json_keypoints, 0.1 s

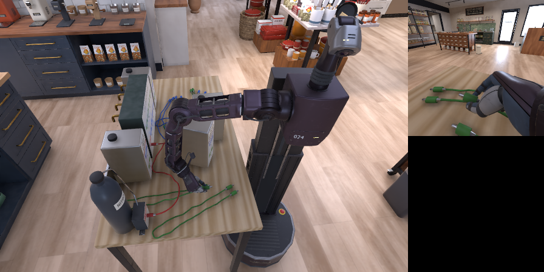R 160 -379 917, -15 63 -76, 96 27 3, 5, tips 15 27 104, 13 52 105, 5 38 53, -9 35 47, -18 35 43. Base. Camera 715 -347 1830, -70 -4 -71, -6 100 0
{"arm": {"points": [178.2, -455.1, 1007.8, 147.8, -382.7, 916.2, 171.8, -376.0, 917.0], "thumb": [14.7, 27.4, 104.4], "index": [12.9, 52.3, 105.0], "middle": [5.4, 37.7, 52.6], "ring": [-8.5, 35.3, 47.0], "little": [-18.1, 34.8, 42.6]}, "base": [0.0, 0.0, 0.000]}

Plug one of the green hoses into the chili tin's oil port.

{"arm": {"points": [179.2, -455.3, 1011.1, 149.8, -382.3, 919.9, 169.0, -376.7, 920.4], "thumb": [15.6, 40.6, 100.3], "index": [15.5, 38.8, 100.2], "middle": [5.3, 37.8, 52.6], "ring": [-8.6, 35.7, 46.6], "little": [-17.6, 34.0, 43.2]}, "base": [0.1, 0.0, 0.000]}
